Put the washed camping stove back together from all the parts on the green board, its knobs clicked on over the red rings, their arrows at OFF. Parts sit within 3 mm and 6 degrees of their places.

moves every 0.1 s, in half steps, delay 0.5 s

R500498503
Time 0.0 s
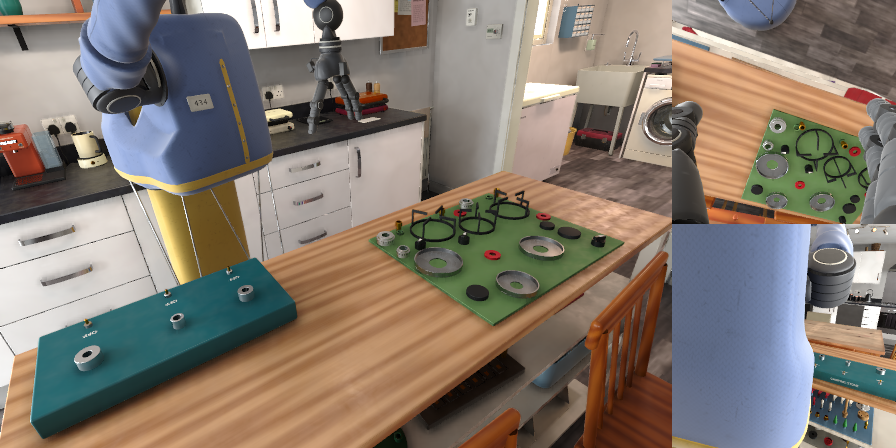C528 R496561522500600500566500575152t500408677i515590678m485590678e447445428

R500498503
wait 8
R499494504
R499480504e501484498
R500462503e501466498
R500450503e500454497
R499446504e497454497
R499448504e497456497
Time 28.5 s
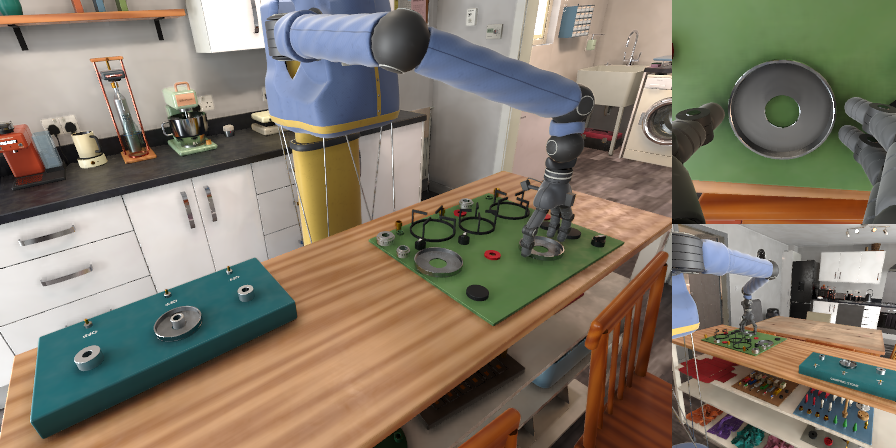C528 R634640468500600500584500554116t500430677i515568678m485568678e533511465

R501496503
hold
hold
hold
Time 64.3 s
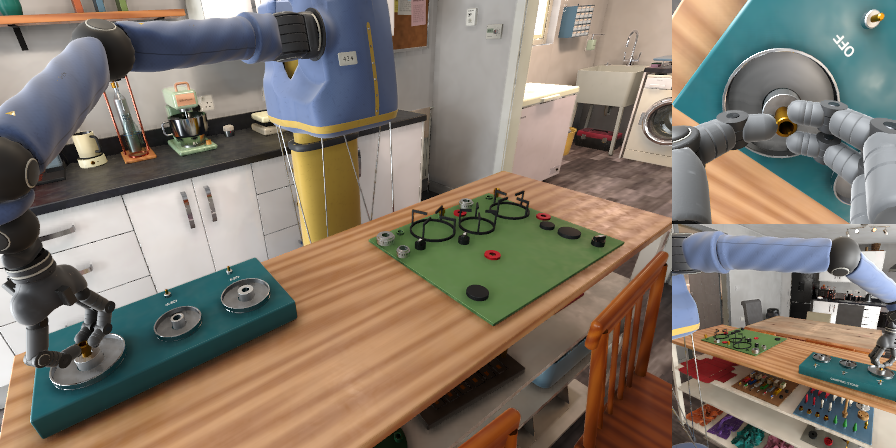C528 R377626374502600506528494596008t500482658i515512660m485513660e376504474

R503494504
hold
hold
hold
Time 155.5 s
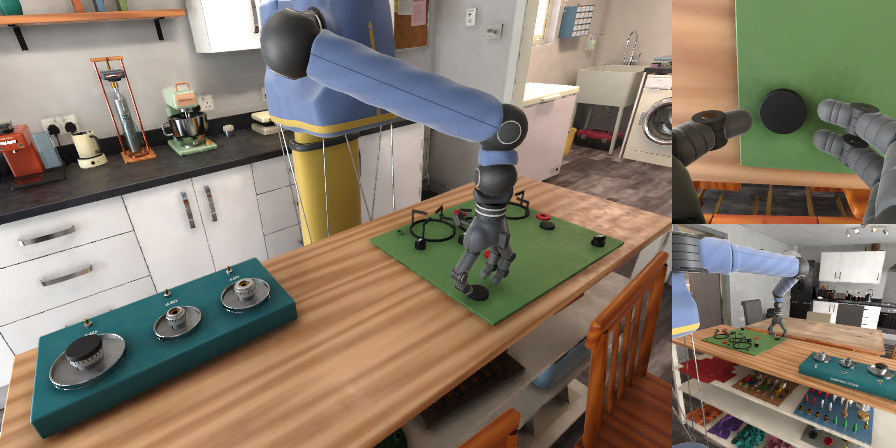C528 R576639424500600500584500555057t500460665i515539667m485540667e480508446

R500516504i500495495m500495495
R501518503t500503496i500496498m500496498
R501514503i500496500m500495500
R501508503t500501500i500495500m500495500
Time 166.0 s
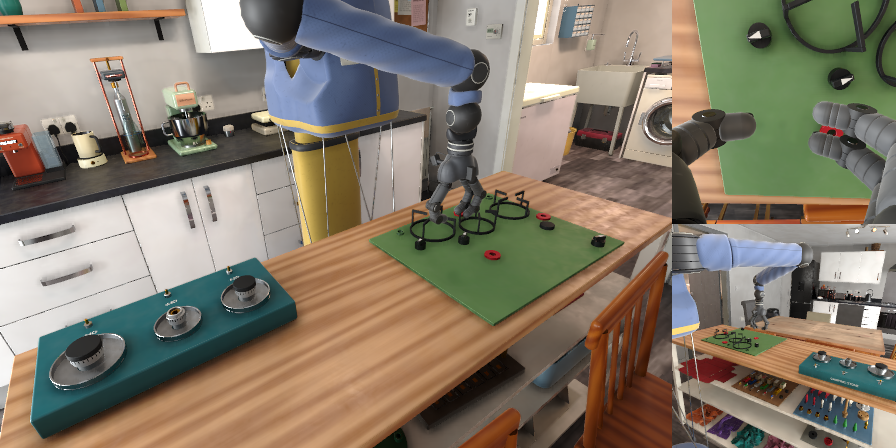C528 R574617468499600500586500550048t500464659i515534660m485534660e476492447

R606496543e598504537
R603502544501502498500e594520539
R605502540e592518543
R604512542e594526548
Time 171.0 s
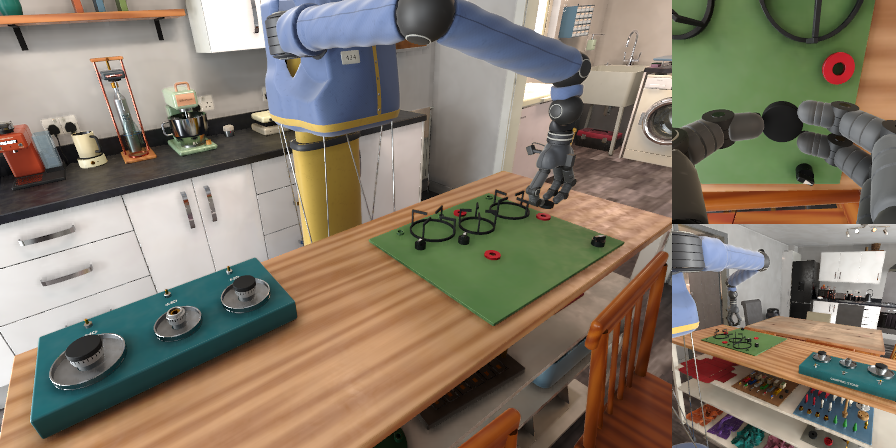C528 R645622495501600499588500547029t500471660i515521661m485523661e545497473

R399496462e411494463
R399498462e410492467
R400498460e406494470
R399498462e404498473
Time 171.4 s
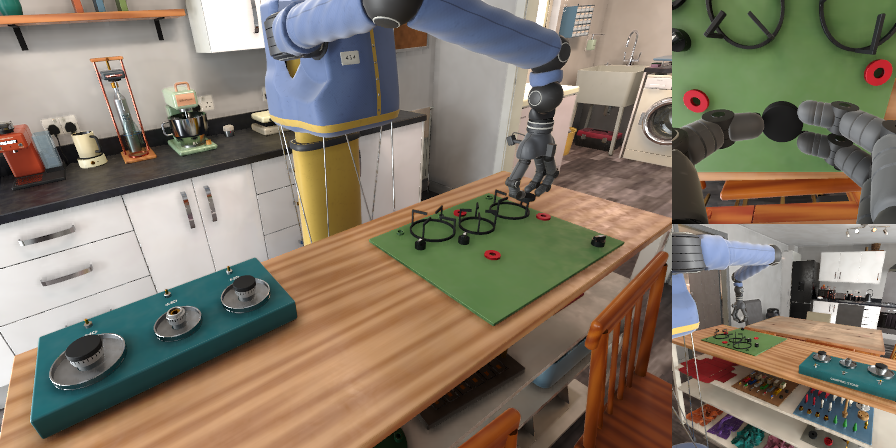C528 R623613486501600499588500547029t500471660i515521661m485523660e521488460

R397496461501500503500e403498477
R398496459e401498480
R400498460e401498485
R401498463e399500489
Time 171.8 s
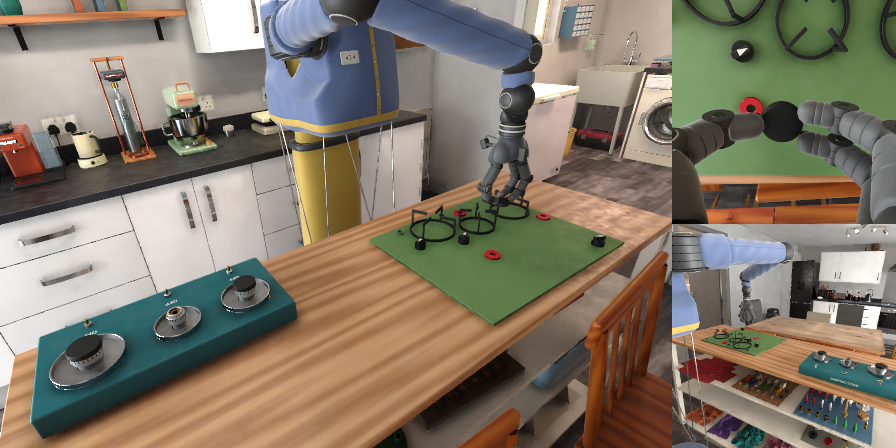C528 R601612477500600499588500547029t500471660i515521661m485523660e500486452

R401498463e398498492
R399496462e398500497
R400496460e396500500
R399498462e401502505
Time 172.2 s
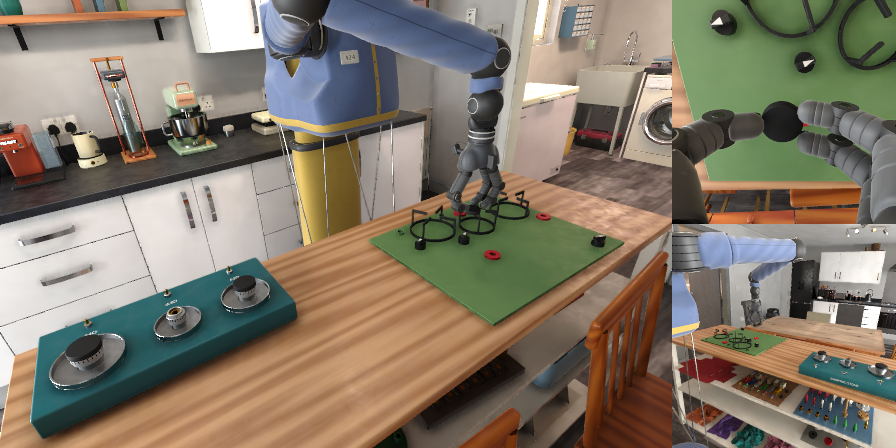C528 R582612469500600500588500547029t500471660i515521661m485523660e484485449

R400496460
R401496463
R399498462e402506516
R399498462e405504520
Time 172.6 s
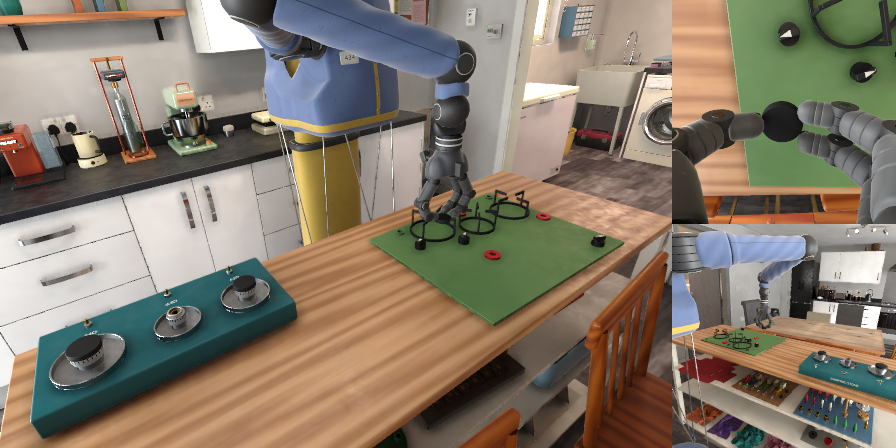C528 R560612459500600500588500547029t500471660i515521661m485523660e461484447

R401496463e408506523
R399496462e406510527
R399496462e411512529
R399496462e412512532
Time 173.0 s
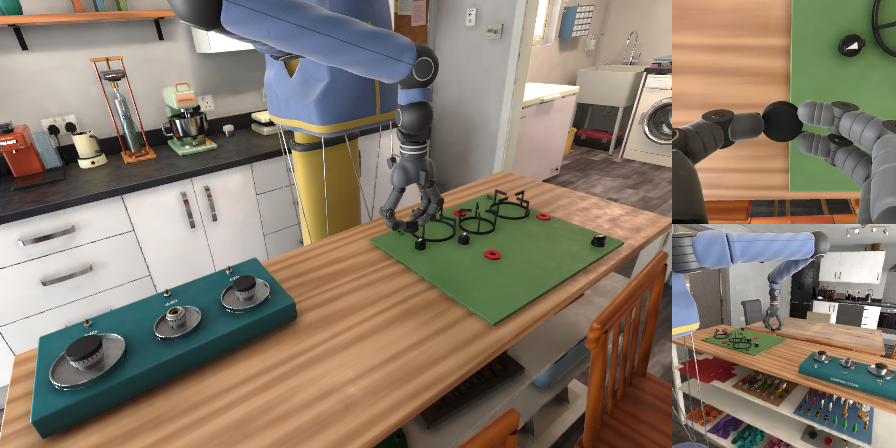C528 R538612450500600500588500547029t500471660i515521661m485523660e439484449

R401496461e413514535
R401496461e417516536
R399498462e423518537
R399496462e429518538
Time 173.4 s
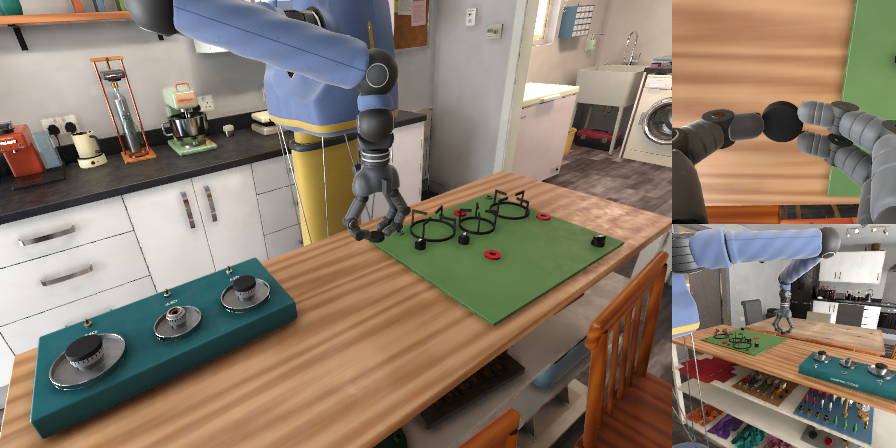C528 R516612441500600500588500547029t500471660i515521661m485523660e417485454

R400496460e433514539
R401496461
R401496463
R399496462
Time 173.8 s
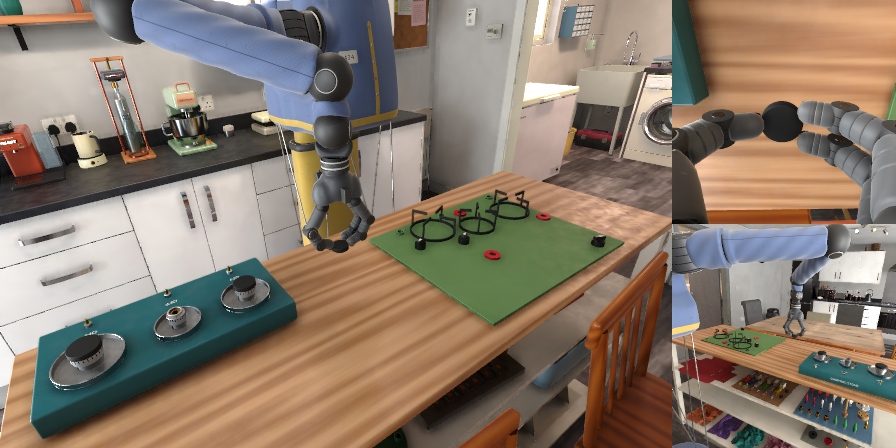C528 R495612432500600500588500547029t500471660i515521661m485523660e398487462

R400496460e456516533
R399496462
R401498463
R401500463
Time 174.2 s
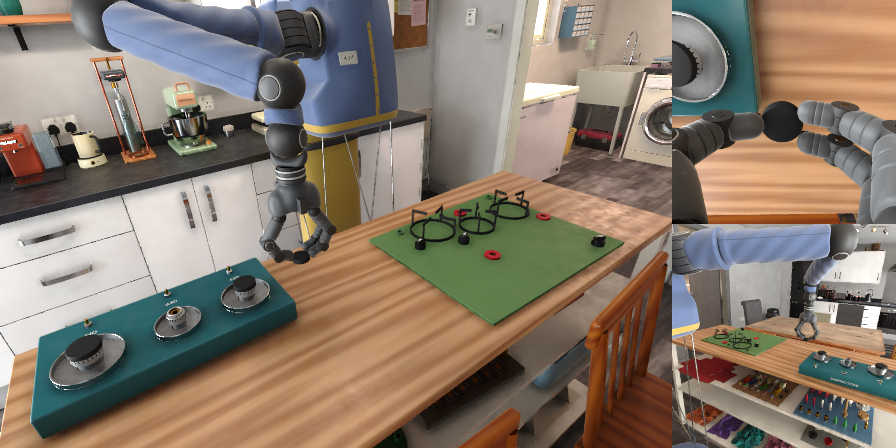C528 R470612422500600500588500547029t500471660i515521661m485523660e379492473

R401500461498500504500
R399504462
R401508463e483508517
R407512463e488506512
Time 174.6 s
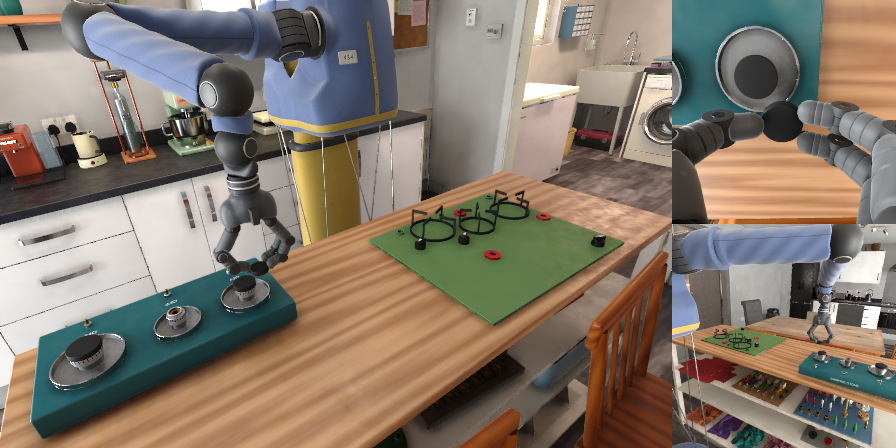C528 R451612414500600500588500547029t500471660i515521661m485523660e370495479

R426520470
R445528481
R473526492
R494518499
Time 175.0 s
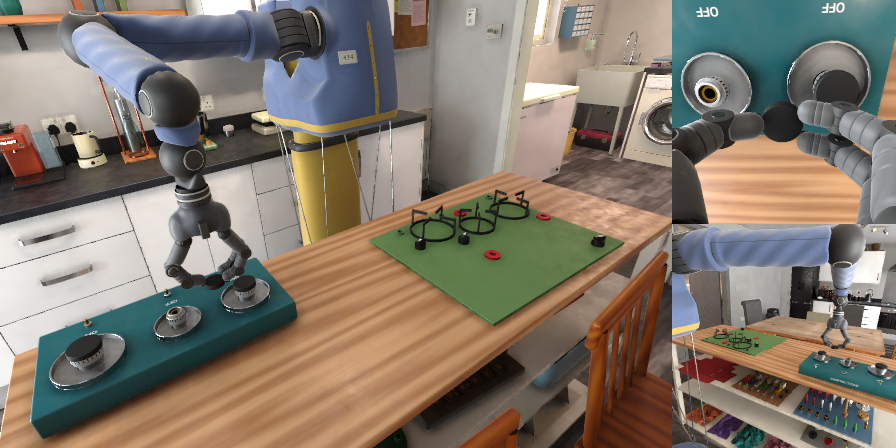C528 R429613405499600500588501547029t500471660i515521661m485523660e363499486

R500508504
Rt500507496i500496498m500495498
R501496503
hold
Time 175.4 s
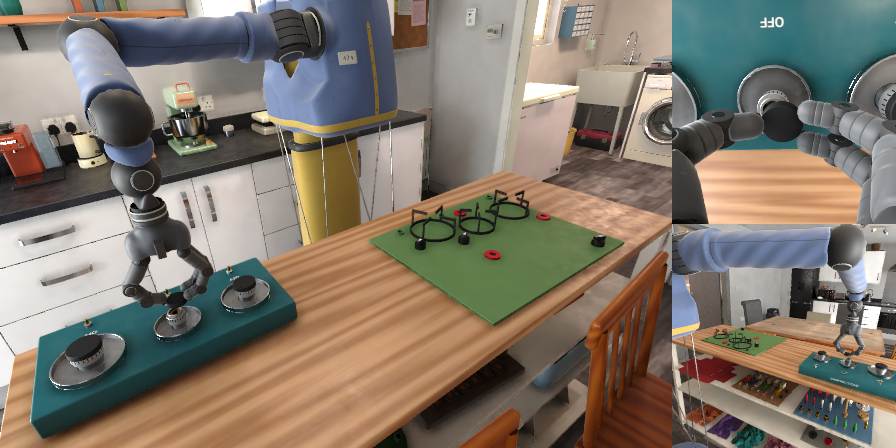C528 R412619398499600500588501547029t500471660i515521661m485523660e361501488

hold
hold
R503494504
hold
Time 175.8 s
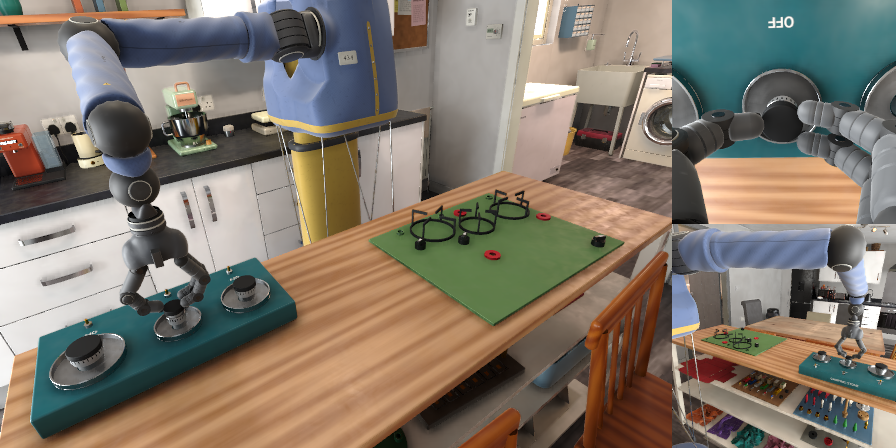C528 R411622397498600499588502547029t500471659i515521661m485523660e361501488

hold
hold
hold
R500498504
R498500504
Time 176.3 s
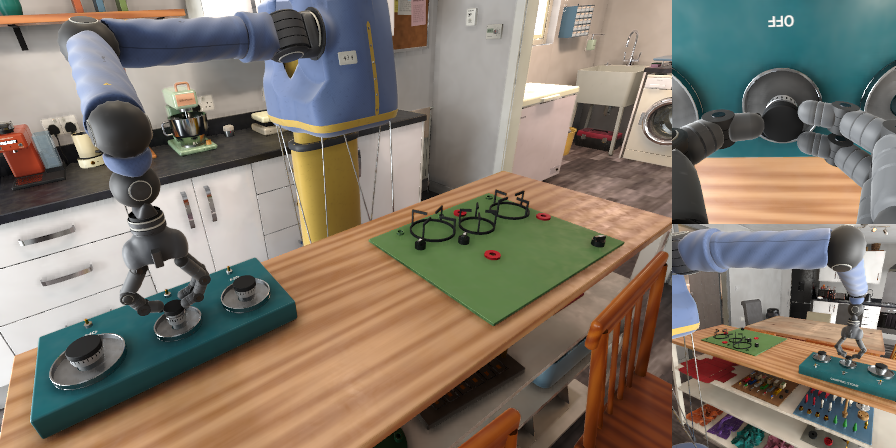C528 R411622397498600499588502547029t500471659i515521661m485524661e361501488

R498504504
R501506503
R501508503
R500508504
R500504504
R501494503
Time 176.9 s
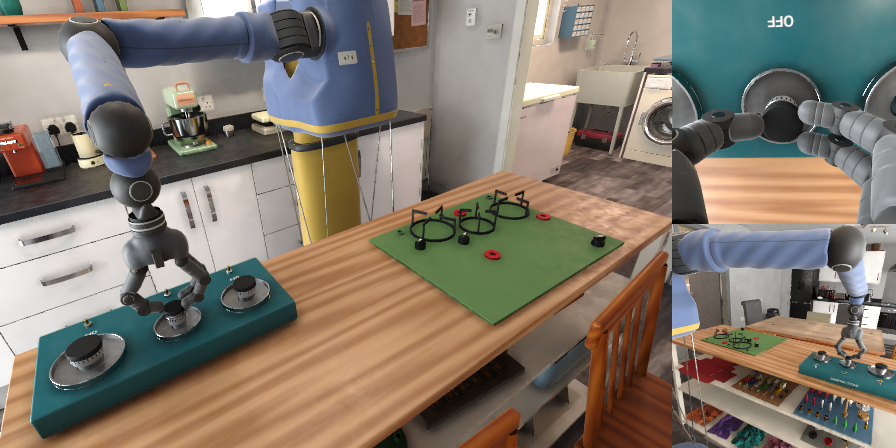C528 R411622397498600499588502547029t500471659i515521661m485524661e361501488

Ri500495499
R501496503
hold
hold
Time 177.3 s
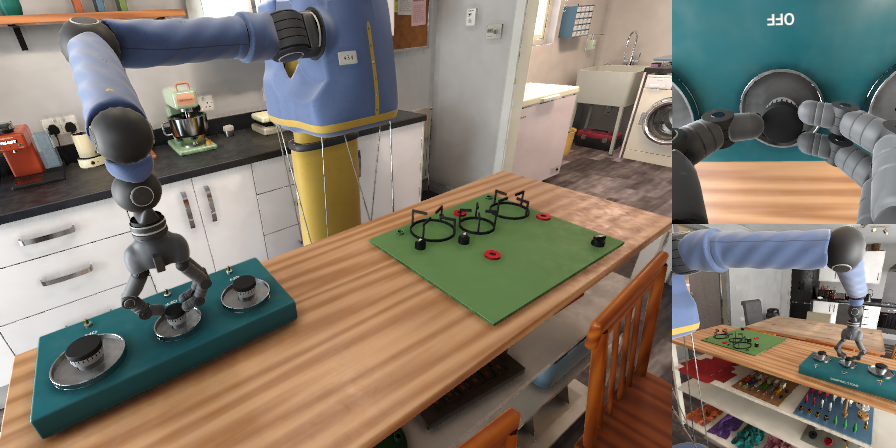C528 R411624397498600499588502547029t500471659i515521660m485523660e361502487

hold
Ri500496498
hold
R500496504t500505498i500497499m500496499
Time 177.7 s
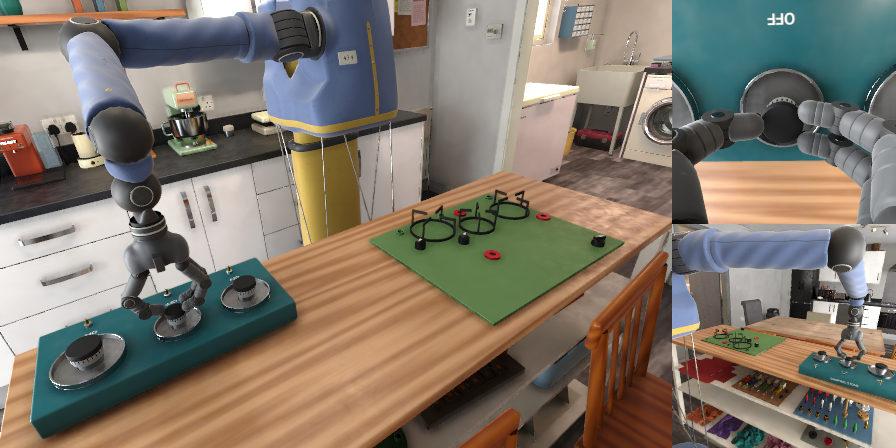C528 R411624397498600499588502547029t500471659i515521661m485524661e361502487

Rt500502500i500499500m500499500
R500494504t500499500i500501500m500501500
R501492503t500497500i500502500m500502500e502506496
R503490504t500496500i500504500m500504500e502510496
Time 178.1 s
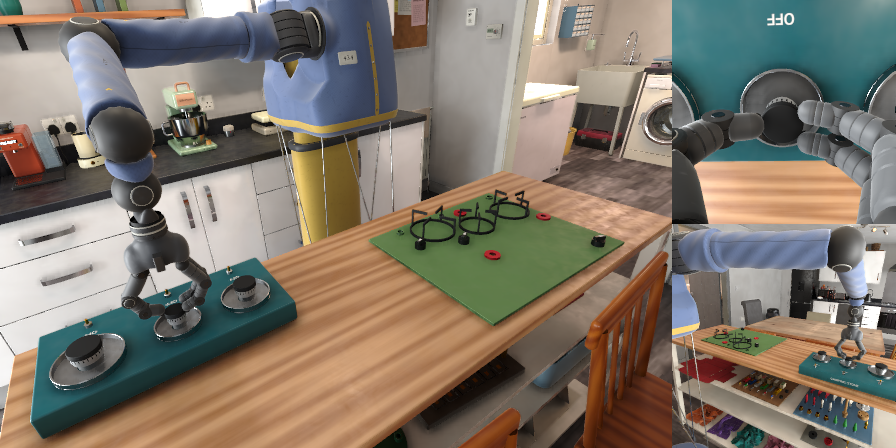C528 R411624397498600499588502547029t500471659i515521661m485524661e361502487

R502478505t500492501i500513500m500510500
R509464509501500498500t500495499i500512499m500509499
R533460524i500508499
R558464542501500498500t500500499
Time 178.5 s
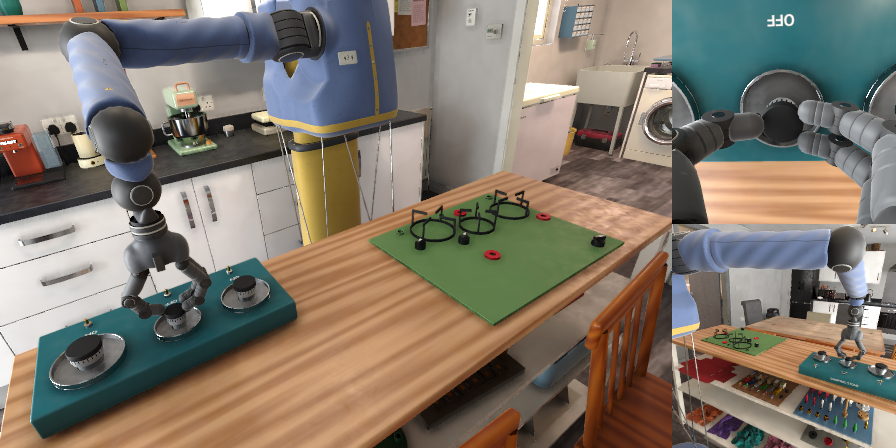C528 R411624397498600499588502547030t500471659i515522661m485524661e361502487

R578474556
R588482563501502498500
R591488565
R590492566503502499500e519488482
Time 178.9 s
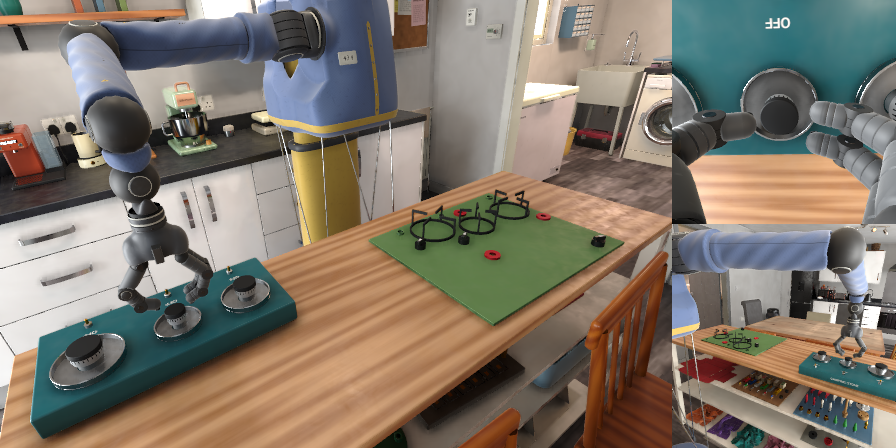C528 R413619398499600499588501547047t500464659i515533661m485533661e360503489

R590496568503502499500e521488479
R590494566e527488475
R590496566501504498500e527490475
R593496565501504498500
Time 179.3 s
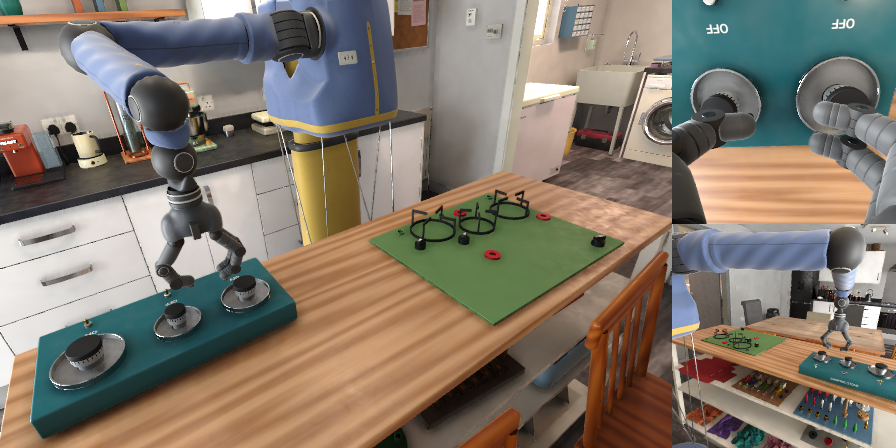C528 R429614410500600499589501546048t500464658i515534660m485534660e359503489

R590498566
R590496566503502499500
R590498568e546486462
R590496566501502498500e553482461
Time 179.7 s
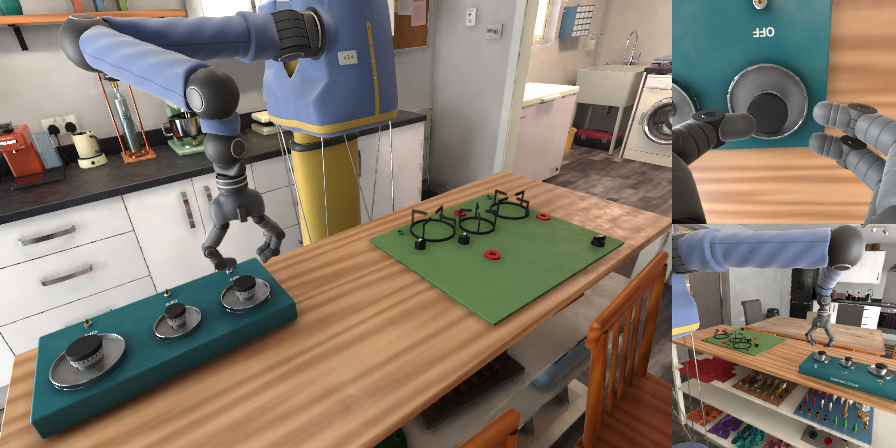C528 R448614424499600499589501545048t500464658i515534660m485534660e363500485

R591496565501504498500
R591496565
R590496566501502498500e571480456
R590498566500502500500e577474454
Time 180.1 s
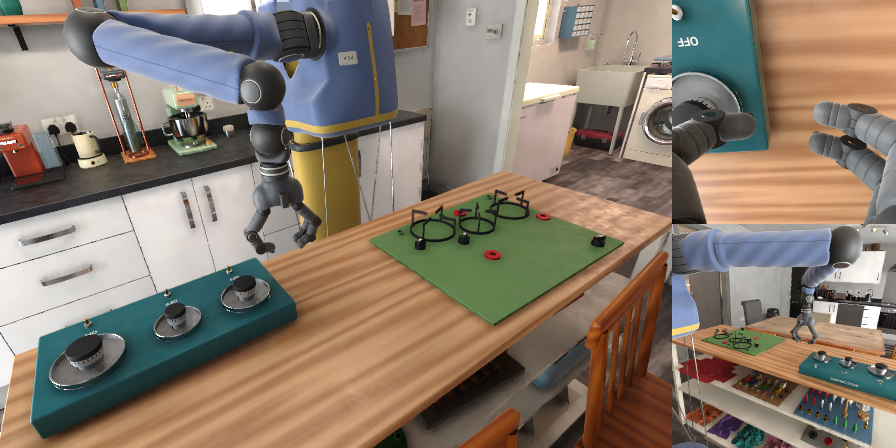C528 R470614439499600500590501543048t500464658i515534660m485534660e374497476

R591496565500502500500e587480455
R590498566503502499500e587490459
R590496566501504498500e584492462
R590496568e594494464
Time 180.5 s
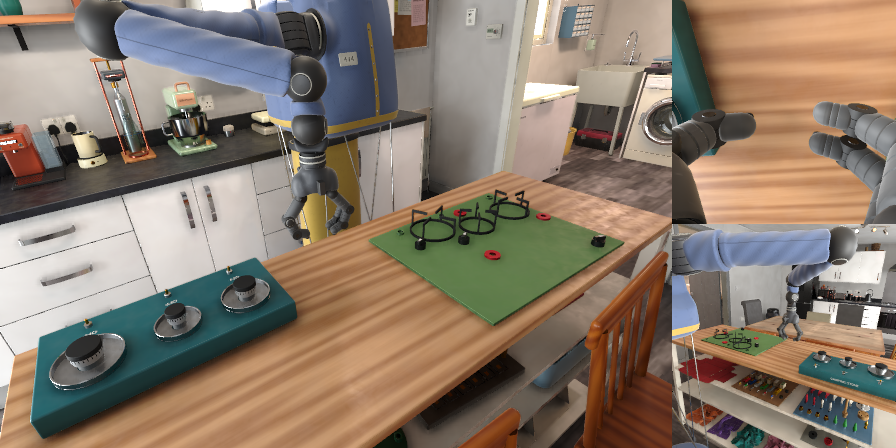C528 R487614451500600500591500541048t500464658i515534660m485534660e385494469

R589496566501502498500e597496468
R589498564501502498500e599498471
R591498565e607498475
R590498566500502500500e614500478
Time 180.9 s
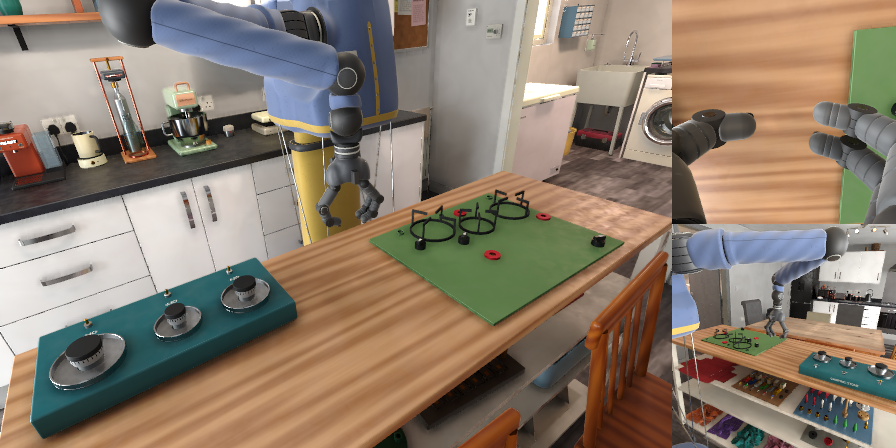C528 R506614465499600500592501539048t500464658i515534660m485534660e405489458

R590496566500504500500e610502483
R590496566e607504488
R590496566501502498500e611504494
R590496566501502498500e613504500
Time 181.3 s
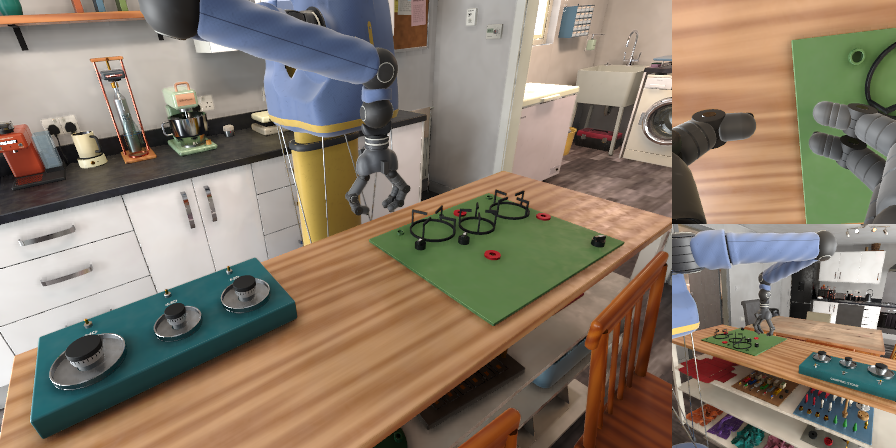C528 R525614479500600500593500538048t500464658i515534660m485534660e428487451

R590498566501502498500e610506505
R588500567500502500500e610508509
R589500566500502500500e607510512
R591504565501504498500e606514519
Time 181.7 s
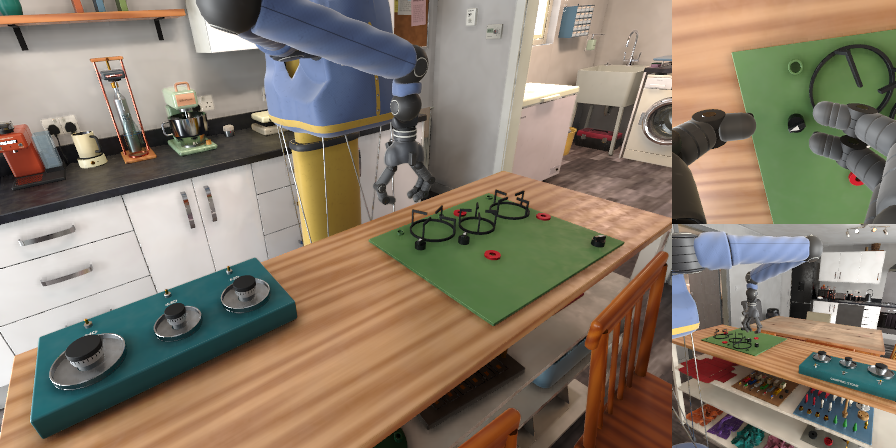C528 R544614492499600500593501536048t500464658i515534660m485534660e454486447

R589512566e603520521
R587520565e606526529
R584532561498502499500e601534529
R577546558e590546529
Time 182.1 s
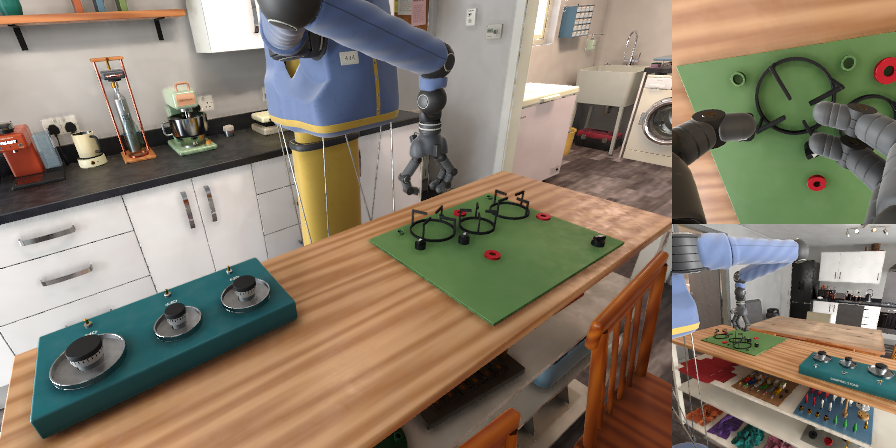C528 R564614506499600500594501534048t500464658i515534660m485534660e481487448

R566564548501502498500e577558529
R550578539
R528576524
R512564512499500497500
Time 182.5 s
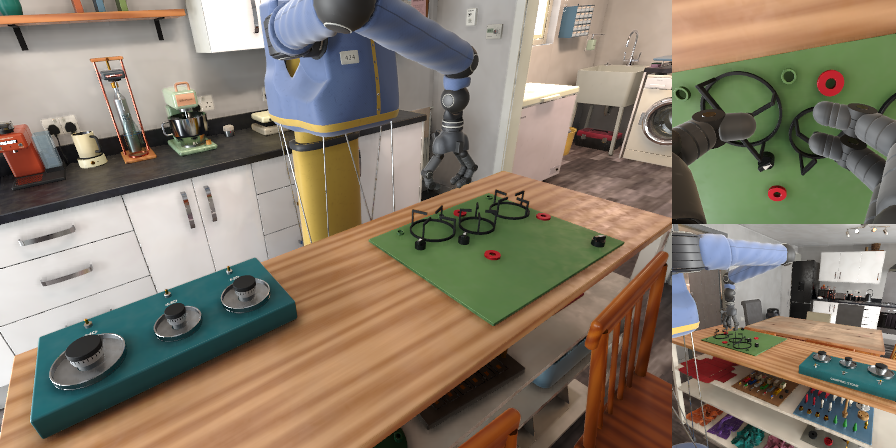C528 R583618520499600500595501533048t500464658i515534660m485534660e506490453

R503546504
R499528502
R499510502
hold
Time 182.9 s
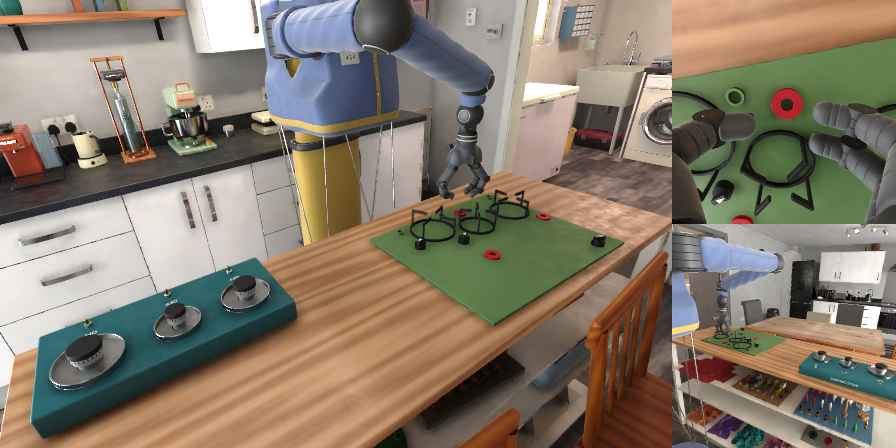C528 R596632529499600501595501531048t500464658i515534660m485534660e524501460

hold
hold
hold
R499500502
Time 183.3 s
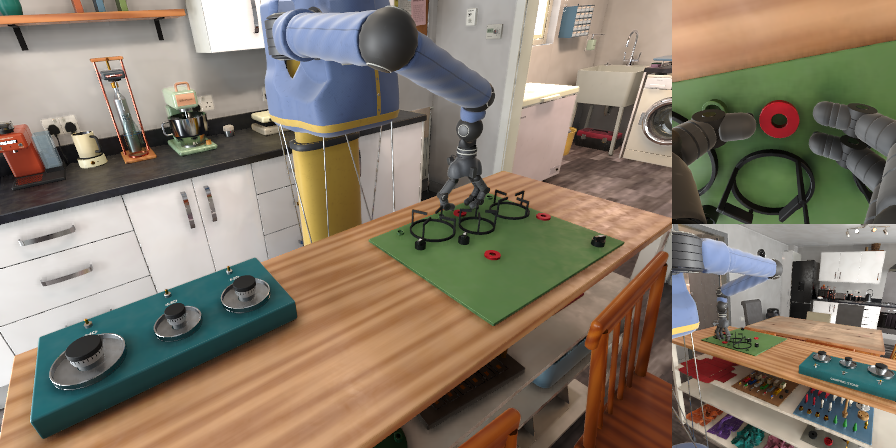C528 R596641529500600500595500531048t500464658i515534660m485534660e527510461

hold
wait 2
R498504499t500505500i500496500m500495500
R497512496e496504498
R497516496i500495500m500495500
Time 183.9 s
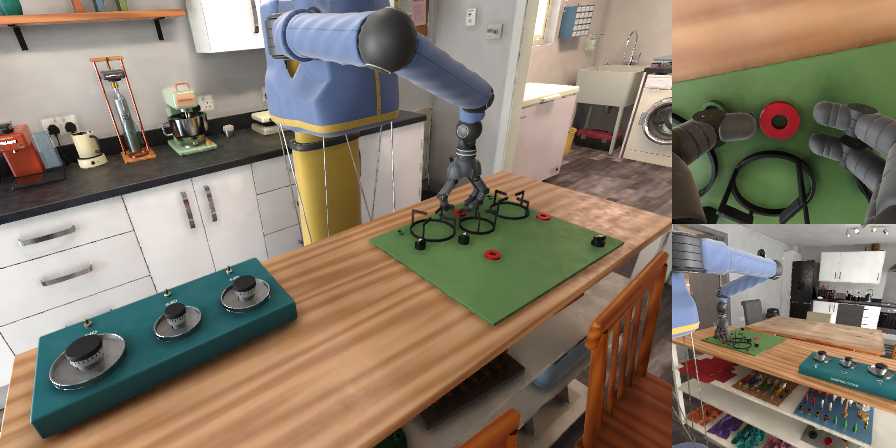C528 R596642529500600500595500531048t500464658i515534660m485534660e527510461

R499512497t500505500i500495500m500495500
R499508502i500495500m500495500
R501500503t500504500i500495500m500495500
R501498503t500503500i500495500m500495500
Rt500499500i500495500m500499500
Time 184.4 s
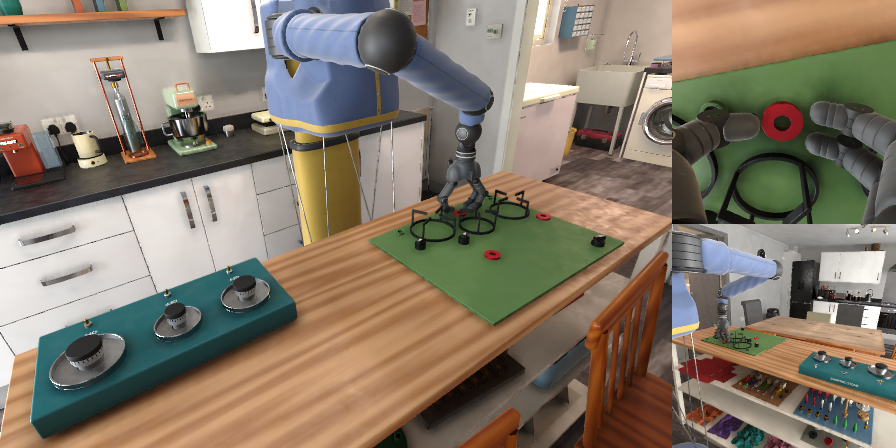C528 R596644528500600500595500531040t500468658i515531660m485530660e526511461

Rt500498500i500495500
Rt500499500i500499500
Rt500503499i500499499m500498499
Rt500505498i500498498m500496498
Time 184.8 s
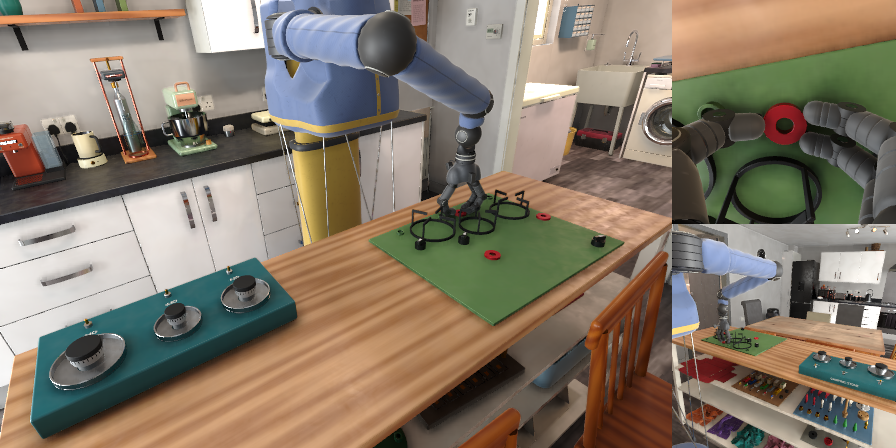C528 R596645528500600500595500531031t500472659i515525660m485525660e526512461

Rt500504499i500499499m500497499
R501496503t500505499i500497499m500496499
R501492503m500495499
R501478503t500506498i500496499
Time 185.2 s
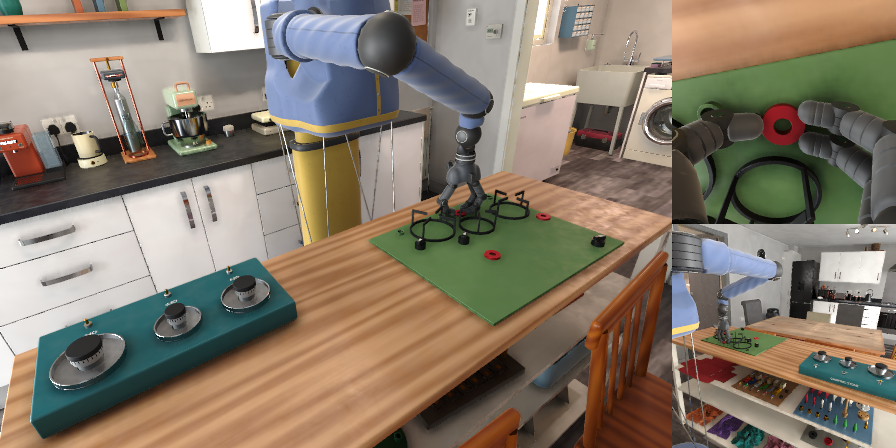C528 R596645528500600500595500531030t500471659i515521660m485525660e526512461

R499460502
R494436499
R483420494i500495498m500494498e475440488
R459418479t500506497
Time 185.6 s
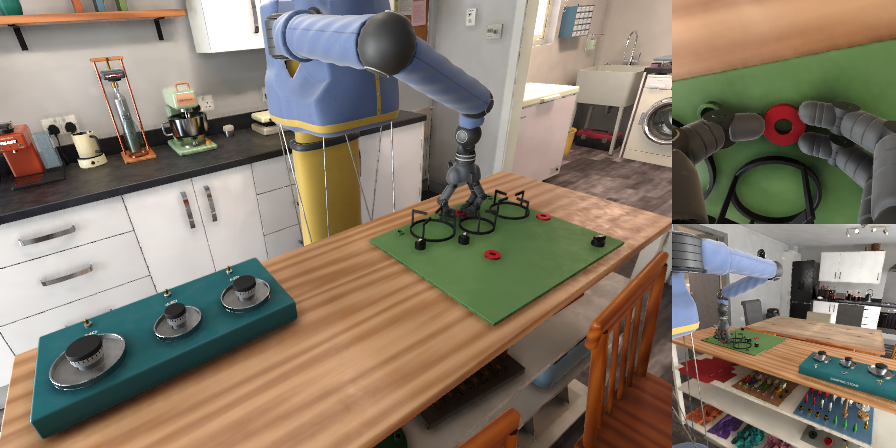C528 R596645528500600500595500531029t500472659i515522660m485525660e526512461

R436430468499500502500t500507497
R416452459m500493497
R407472453i500494497e395476464
R404488451e388484466
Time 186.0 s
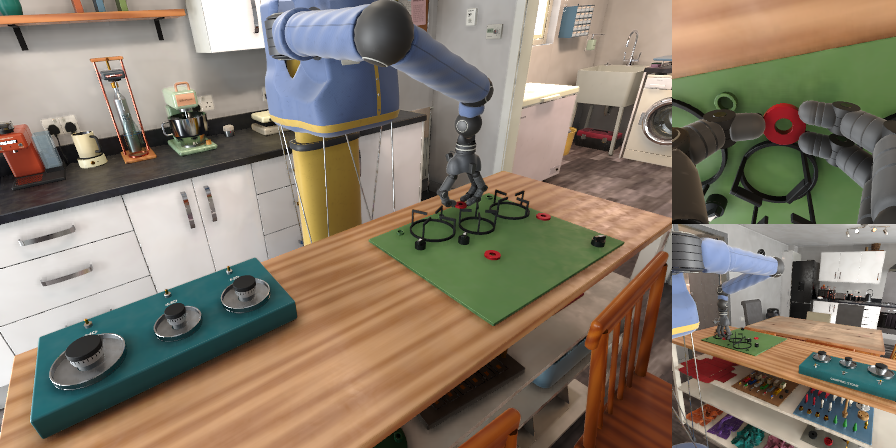C528 R594632527501600500595499531029t500472659i515522660m485525661e523502459

R404494451e387492472
R404498451e385498477
R404498451e379500481
R402496450e376494486
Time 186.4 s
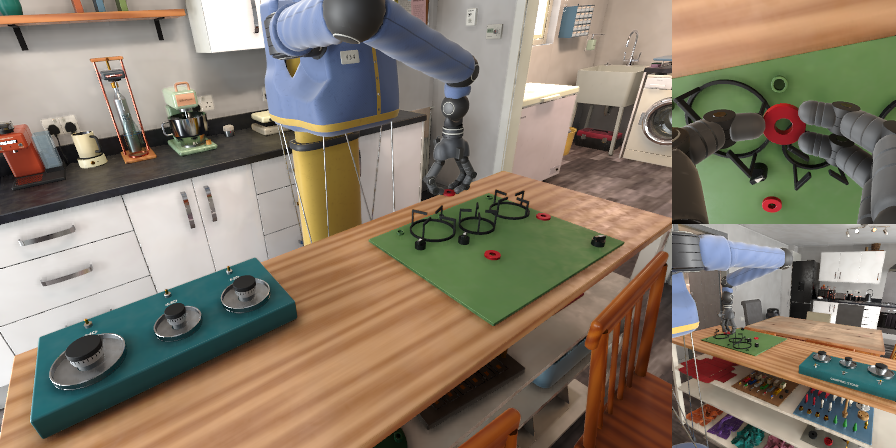C528 R580622520501600499595500531029t500472659i515522660m485525661e510495454

R401498452
R403500453
R403500453
R404496451e371496513
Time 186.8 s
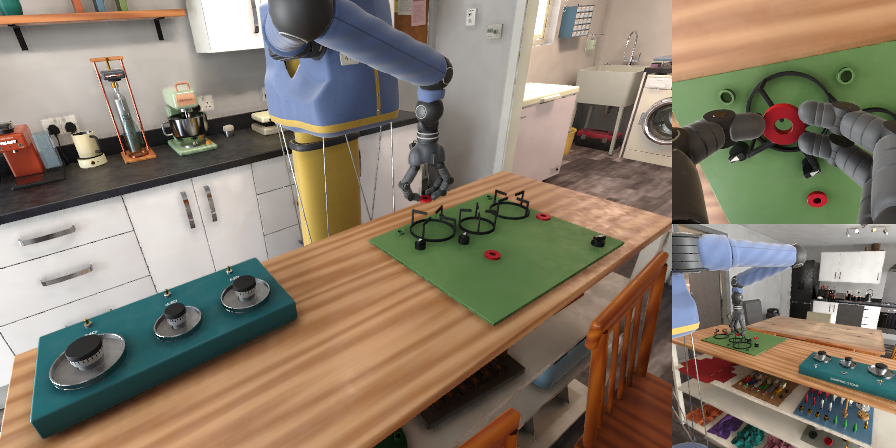C528 R559622508500600500595500531029t500472659i515522660m485524660e486492448

R404496451
R404496451
R402498450
R402498450e373506540
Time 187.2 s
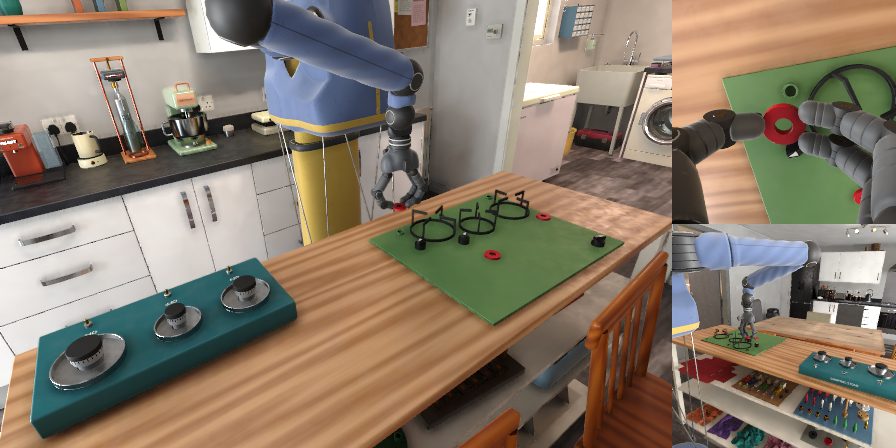C528 R538622497500600500595500531029t500472659i515522660m485524660e458492446

R404498451498500504500e379504543
R406498452e381508548
R404498451e382516555
R404496451e381518561
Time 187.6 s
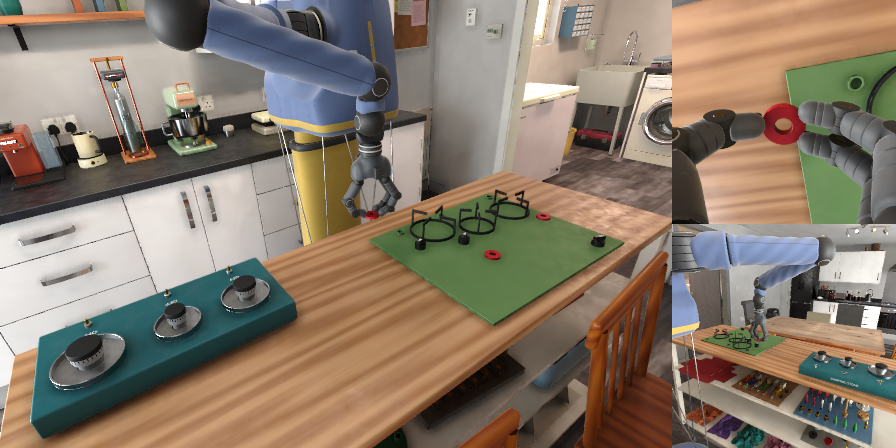C528 R517621486500600500595500531029t500472659i515522660m485524660e429492450

R403498453e386518566
R404498451e395524568
R404496451e404526570
R404498451e413522568
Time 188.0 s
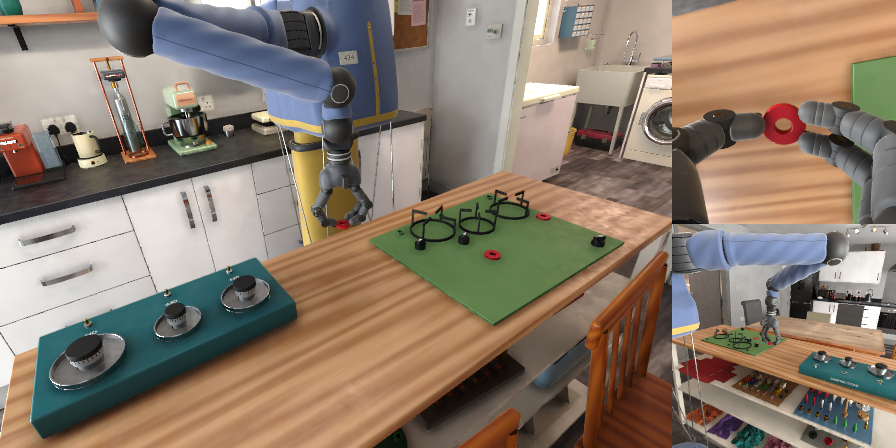C528 R496622474500600499595501531029t500472659i515522660m485524660e402493459

R404496451
R404498451
R404498451
R404498451t500508496i500495498
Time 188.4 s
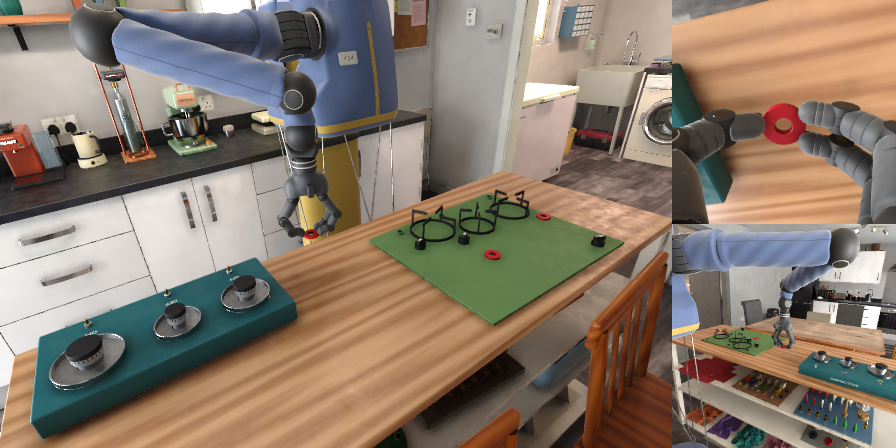C528 R475622463500600499595501531029t500472659i515522660m485524660e378497473

R404498451
R404496451
R404496451
R405496449
